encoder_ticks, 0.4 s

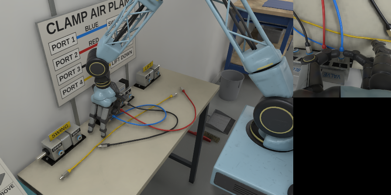R joints 4 35 22 110 -29 44 -53, 658 110 40, -2 -13 -99, 0 99 -13, 6, tips 0 -17 158, 30 94 176, 0 12 161, -30 105 172. Torso joints 473. Camera 90 716 726, 44 -68 -58, -84 -54 0
2092,2448,2302,3298,1718,2546,1447,6,0,-17,158,30,94,176,0,12,161,-30,105,172,473

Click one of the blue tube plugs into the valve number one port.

2093,2444,2302,3303,1717,2542,1448,0,0,-2,149,30,94,176,0,-12,145,-30,108,170,473
